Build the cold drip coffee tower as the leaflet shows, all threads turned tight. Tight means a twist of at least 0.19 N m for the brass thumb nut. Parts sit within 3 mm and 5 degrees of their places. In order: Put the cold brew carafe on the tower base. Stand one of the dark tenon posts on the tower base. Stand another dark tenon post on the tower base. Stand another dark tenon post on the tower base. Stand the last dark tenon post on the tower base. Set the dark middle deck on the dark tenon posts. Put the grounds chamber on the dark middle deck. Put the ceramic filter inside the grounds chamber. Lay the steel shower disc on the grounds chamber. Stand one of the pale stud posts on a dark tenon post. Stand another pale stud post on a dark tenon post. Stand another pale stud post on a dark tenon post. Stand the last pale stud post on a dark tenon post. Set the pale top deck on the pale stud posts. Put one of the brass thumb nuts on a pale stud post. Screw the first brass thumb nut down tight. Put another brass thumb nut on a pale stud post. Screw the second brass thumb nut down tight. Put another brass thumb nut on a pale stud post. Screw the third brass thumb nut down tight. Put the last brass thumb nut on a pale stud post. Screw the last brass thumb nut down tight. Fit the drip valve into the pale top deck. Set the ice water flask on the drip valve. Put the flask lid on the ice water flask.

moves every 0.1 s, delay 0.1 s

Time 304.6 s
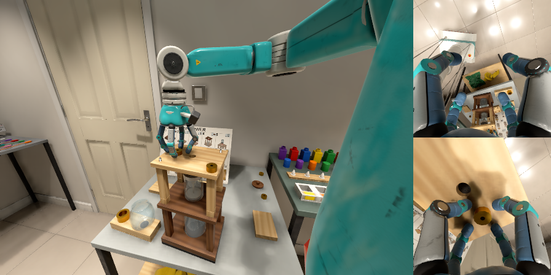C520 R480541338500600500401500510043t500472623i528500623m500528623r472500623e551479350 L404489200500600500402500482077t500545623i545500623m500454623r454500623e394456132 E450520

Rt500505500i495500500m500495500r504500500
Rm500494500r505500500
Rt500505500i495500500r505500500
Rt500505500i494500500m500494500r505500500
Rt500505500i495500500m500494500r505500500
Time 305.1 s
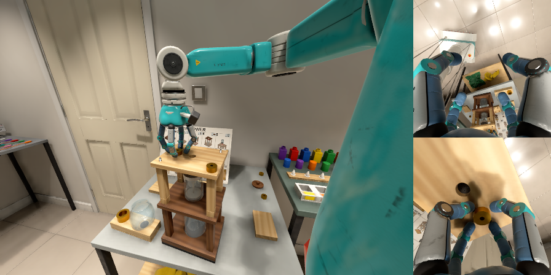C520 R480541338500600500401500510033t500477623i523500623m500523623r477500623e551479350 L404489200500600500402500482077t500545623i545500623m500454623r454500623e394456132 E450520

Rt500505500i494500500m500494500r505500500
Rt500505500i494500500m500494500r505500500
Rt500505500i494500500m500494500r505500500
Rt500501499i498500499m500497499r501500499
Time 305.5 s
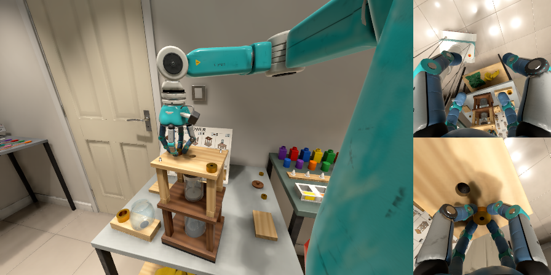C520 R480541338500600500401500510023t500482624i518500624m500518624r481500624e551479350 L404489200500600500402500482077t500545623i545500623m500454623r454500623e394456132 E450520

Rt500514493i480500489m500479488r519500490
Rt500525483i465500473m500464472r534500474
Rt500533474i458500459m500457458r542500461
R501497499i459500461m500458460r541500463
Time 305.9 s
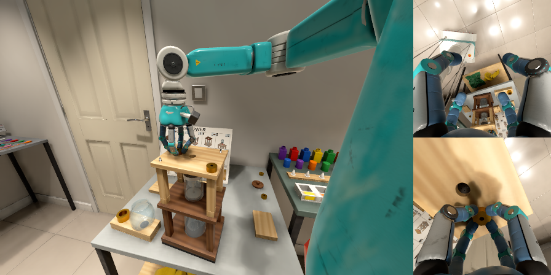C520 R480541338500600500401500510019t500484623i516500623m500516623r483500622e551479350 L404489200500600500402500482077t500545623i545500623m500454623r454500623e394456132 E450520

R501491499t500531476i460500462m500459461r540500464
R500482499
R495476495
R490473489500499500500
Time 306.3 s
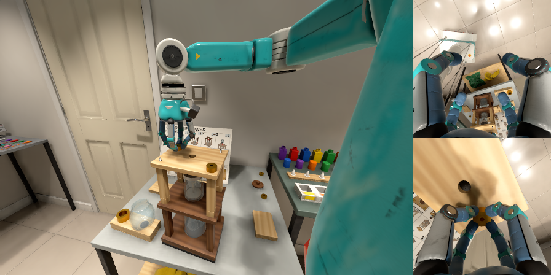C520 R480537337500600500401500510018t500484622i515500622m500516623r484500622e551478350 L404488200500600500402500482077t500545623i545500623m500454623r454500623e394456132 E450520

R484474483500498500500
R480477480500497500500
R483490483500497500500
R489503488
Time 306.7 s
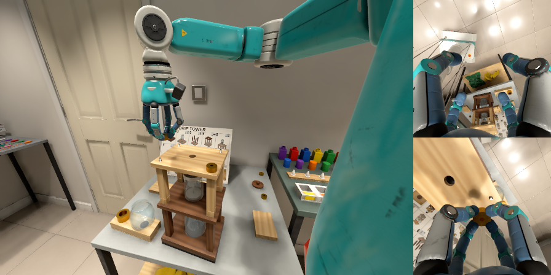C520 R472527330499600500400499507018t500484622i515500622m500516623r484500622e543474350 L404489200500600500402500482077t500545623i545500623m500454623r454500623e394456132 E450520

R495510494
R499510498
R501506500
hold
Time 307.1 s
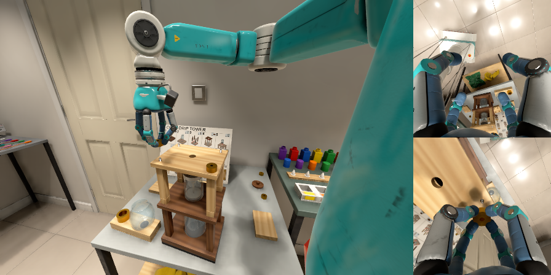C520 R470531328500600500400500506018t500484622i515500622m500516623r484500622e539476349 L404488200500600500402500482077t500545623i545500623m500454623r454500623e394456132 E450520

hold
hold
hold
R501503498
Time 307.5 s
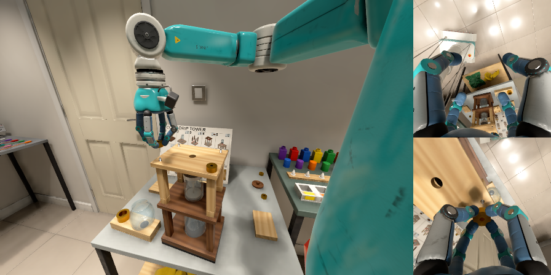C520 R470531328499600500400499506018t500484622i515500622m500516623r484500622e540477349 L404488200500600500402500482077t500545623i545500623m500454623r454500623e394456132 E450520

R501509498
R501513498
R501513499
R501510499
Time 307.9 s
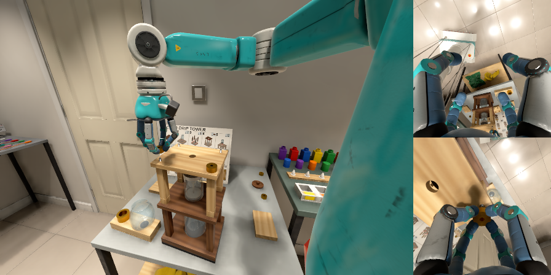C520 R470536328500600500400500506018t500484622i515500622m500516623r484500622e540479349 L404489200500600500402500482077t500545623i545500623m500454623r454500623e394456132 E450520

R500506499
R500503499
R500501500
R501501500
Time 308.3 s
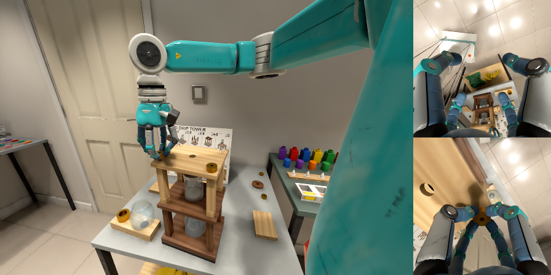C520 R470539328499600500400499506018t500484622i515500622m500516623r484500622e539481349 L404489200500600500402500482077t500545623i545500623m500454623r454500623e394456132 E450520

R501501499
R501501499
R501501499
R501502500
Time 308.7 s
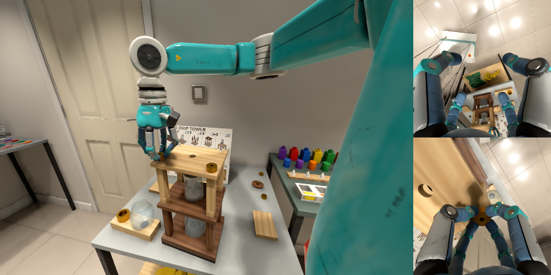C520 R470540328499600500400499506018t500484622i515500622m500516623r484500622e540481349 L404489200500600500402500482077t500545623i545500623m500454623r454500623e394456132 E450520

R500502500
hold
hold
hold
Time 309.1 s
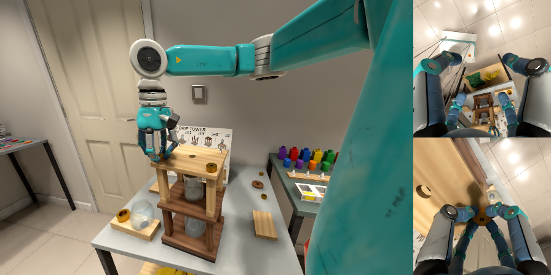C520 R470541328499600500400499506018t500484622i515500622m500516623r484500622e539482349 L404489200500600500402500482077t500545623i545500623m500454623r454500623e394456132 E450520

hold
R501500500500504500500
R501500500500524500500
R501500500500546500500
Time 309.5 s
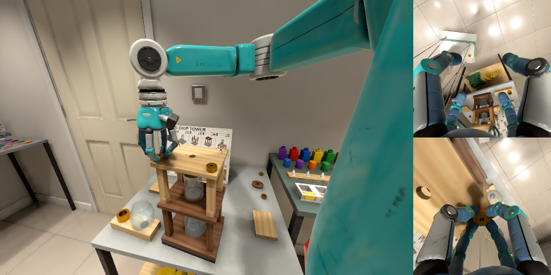C520 R470541328499600500401499513018t500484622i515500622m500516623r484500622e539482349 L404489200500600500402500482077t500545623i545500623m500454623r454500623e394456132 E450520

R501500500499557500500
R501500500499559500500
R501500500499559500500
R501500499499560500500
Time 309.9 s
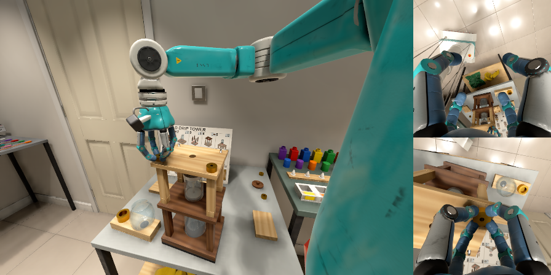C520 R470541328499600500441500581018t500484622i515500622m500516623r484500622e540483349 L404489200500600500402500482077t500545623i545500623m500454623r454500623e394456132 E450520

R501500499499560500500
R501500500499559500500e500500500
R501500500499560500500
R501500499499560499500
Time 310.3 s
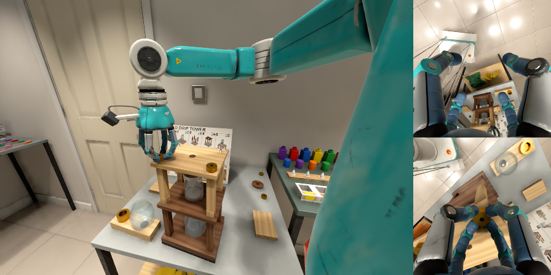C520 R470541328499600500523500597018t500484622i515500622m500516623r484500622e540484349 L404488200500600500402500482077t500545623i545500623m500454623r454500623e394456132 E450520

R501500499499560500500
R501500499500560500500
R501500499500559500500
R501500499499559500500
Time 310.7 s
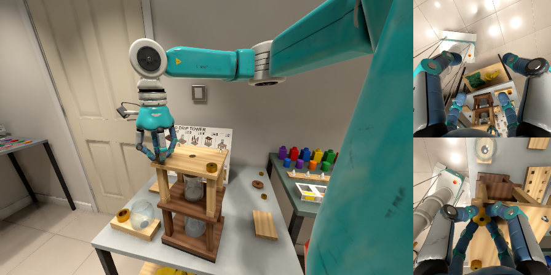C520 R470541328500600500590500544018t500484622i515500622m500516623r484500622e540485349 L404488200500600500402500482077t500545623i545500623m500454623r454500623e394456132 E450520

R501500499499559500500
R501500500499560500500
R501500499499560500500
R501500499500560500500
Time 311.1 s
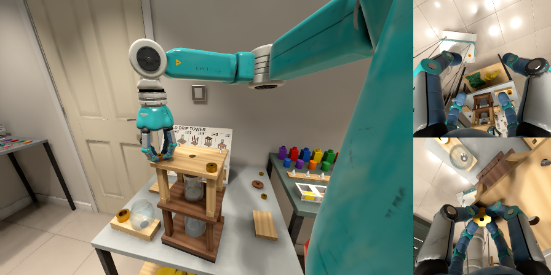C520 R470541328500600500592500460018t500484622i515500622m500516623r484500622e540487349 L404488200500600500402500482077t500545623i545500623m500454623r454500623e394456132 E450520

R500500499500560500500
R500500499499559500500
R501500500499559501500
R501500500500559500500
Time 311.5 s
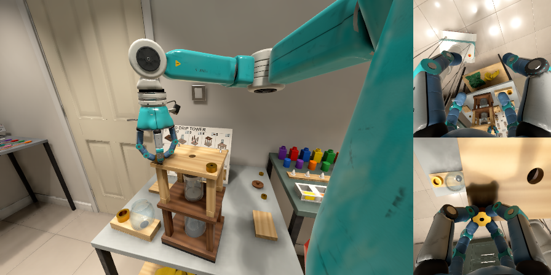C520 R470541328500600500528500404018t500484622i515500622m500516623r484500622e539490348 L404488200500600500402500482077t500545623i545500623m500454623r454500623e394456132 E450520

R500500499500560500500i460500464m500459460r540500465
R500500499499555500500
R501500500499535500500
hold
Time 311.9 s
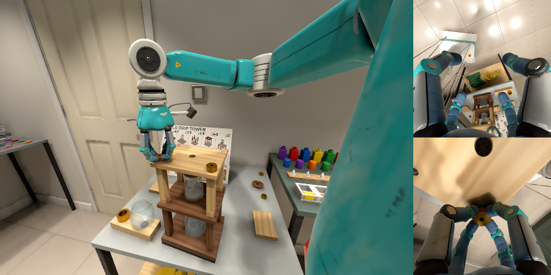C520 R470541328500600500450500413018t500484622i515500622m500516623r484500622e540492348 L404488200500600500402500482077t500545623i545500623m500454623r454500623e394456132 E450520

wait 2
Rt500517490i476500485m500474484r524500486
Rt500501500i499500500m500499500r501500500
Rt500499500i501500500m500501500r499500500
Rt500498500i502500500m500502500r498500500
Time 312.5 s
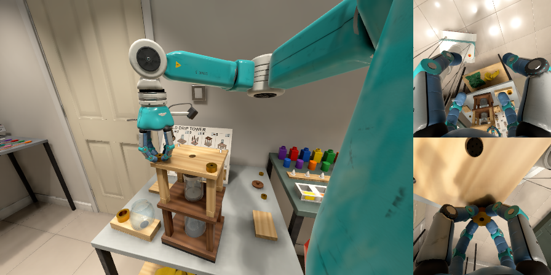C520 R470541328500600500446500416020t500483622i516500623m500516623r483500622e540493348 L404488200500600500402500482077t500545623i545500623m500454623r454500623e394456132 E450520

Rt500497499i503500499m500503499r497500499
Rt500495500i505500500m500505500r496500500
Rt500495500i506500500m500506500r495500500
Ri504500501m500504500r497500501
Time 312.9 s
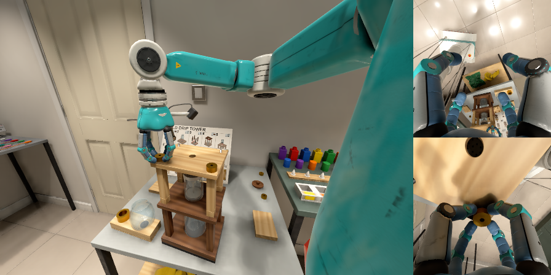C520 R470541328500600500446500416027t500480622i520500622m500520623r480500622e540493347 L404488200500600500402500482077t500545623i545500623m500454623r454500623e394456132 E450520

R500498499501487500500
R500498499501463500500
R501498500501446500500
R501498500500441500500
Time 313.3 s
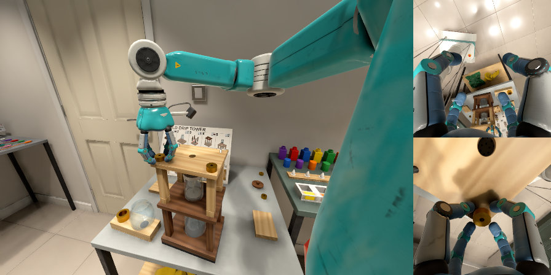C520 R470541328500600500469500405034t500476623i524500623m500524623r477500623e539492348 L404488200500600500402500482077t500545623i545500623m500454623r454500623e394456132 E450520

R501499499500440500500
R500499499501440500500
R500498500501440500500
R501498500500440500500
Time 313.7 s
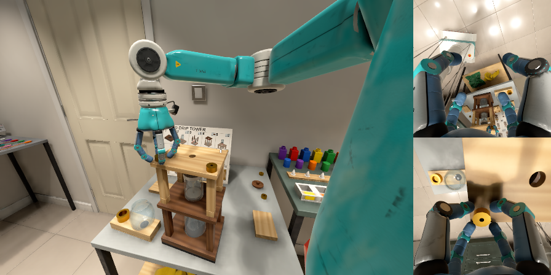C520 R470541328500600500554500416034t500476623i524500623m500524623r477500623e539490348 L404488200500600500402500482077t500545623i545500623m500454623r454500623e394456132 E450520

R501498500500439500500
R501498499501439500500
R501499499501440500500
R501499499500440500500
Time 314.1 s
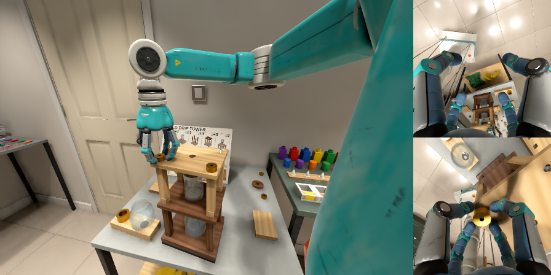C520 R470541328500600500599500489034t500476623i524500623m500524623r477500623e539487348 L404488200500600500402500482077t500545623i545500623m500454623r454500623e394456132 E450520

R501499500500440500500
R500498500500440500500
R500498500501439500500
R500498500501439500500
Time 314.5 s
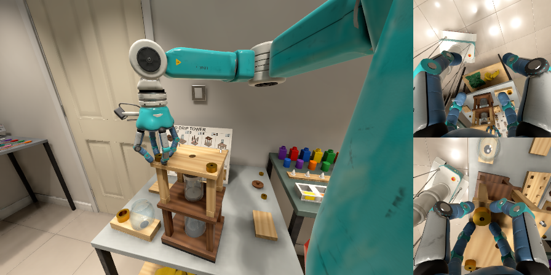C520 R470541328500600500572500570034t500476623i524500623m500524623r477500623e539485349 L404488200500600500402500482077t500545623i545500623m500454623r454500623e394456132 E450520

R501499499500440500500
R501499499500440500500
R501499499500440500500
R500498500501440500500
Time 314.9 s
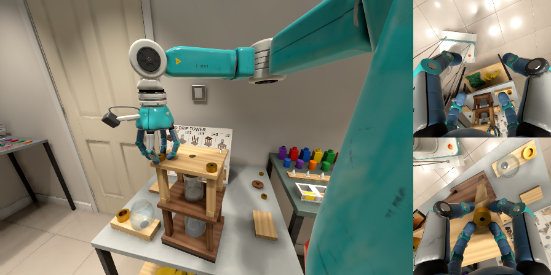C520 R470541328500600500490500600034t500476623i524500623m500524623r477500623e539484349 L404488200500600500402500482077t500545623i545500623m500454623r454500623e394456132 E450520

R500498500501440500500
R501498500501439500500
R501499500500440500500
R501499499500440500500
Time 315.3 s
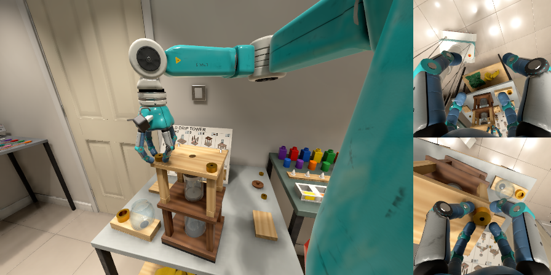C520 R470541328500600500416500555034t500476623i524500623m500524623r477500623e539482349 L404488200500600500402500482077t500545623i545500623m500454623r454500623e394456132 E450520

R501499499501453500500
R500498499501476500500
R500498500
hold
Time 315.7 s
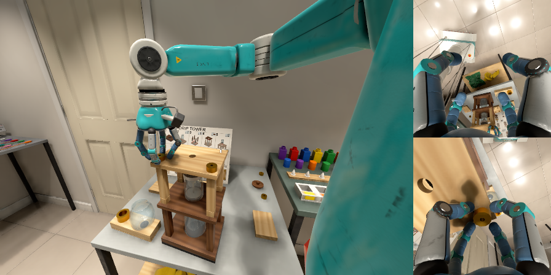C520 R470541328500600500400500493034t500476623i524500623m500524623r477500623e539481349 L404488200500600500402500482077t500545623i545500623m500454623r454500623e394456132 E450520

hold
Rt500504500i495500500m500496500r505500500
hold
Ri495500500m500496500r505500500
Rt500504501i494500500m500496500r505500500
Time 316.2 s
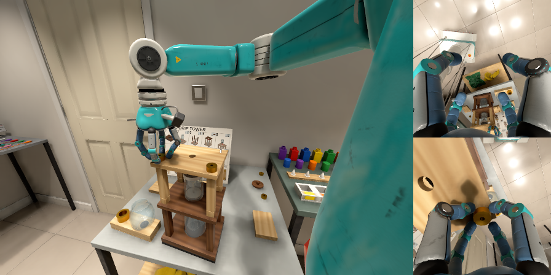C520 R470541328500600500400500493029t500479623i521500623m500522623r479500623e539481349 L404488200500600500402500482077t500545623i545500623m500454623r454500623e394456132 E450520

Rt500504501i495500500m500496500r505500500
Rt500504500i499500499m500496500r501500499
Rt500501499i497500499m500499500r502500499
Rt500513493i479500489m500482490r520500489
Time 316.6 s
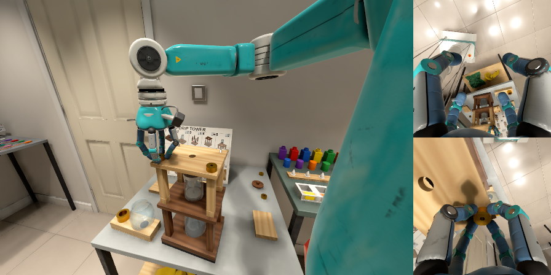C520 R470540328500600500400500493023t500482624i519500624m500519624r482500624e539481349 L404488200500600500402500482077t500545623i545500623m500454623r454500623e394456132 E450520

Rt500525483i464500473m500466475r536500474
Rt500532475i457500459m500459462r543500460
R501498499500513500500t500531476i458500460r542500461
R501498499499536500500t500530477i458500461m500461464
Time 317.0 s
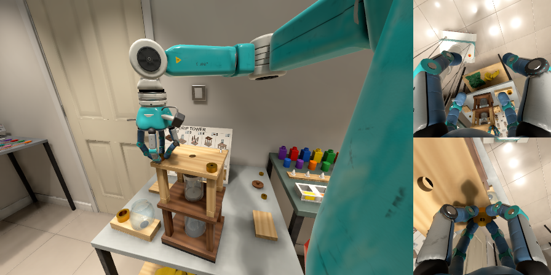C520 R470541328500600500400500495018t500485622i516500622m500516622r484500622e539481349 L404488200500600500402500482077t500545623i545500623m500454623r454500623e394456132 E450520

R500498499499552500500r541500462
R500498500500558500500
R500498500500559500500
R501498499499558501500e501500500
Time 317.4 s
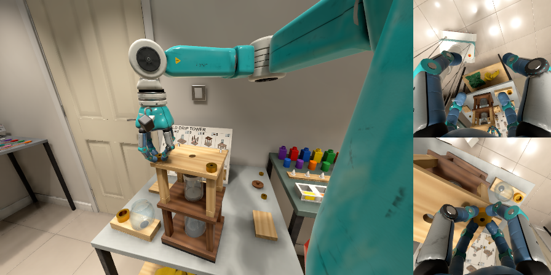C520 R470541328500600500424500565018t500485622i516500622m500516622r484500622e539483349 L404488200500600500402500482077t500545623i545500623m500454623r454500623e394456132 E450520

R501498499499559501500
R501498500500559500500
R500498500500559500500
R500498499499559500500
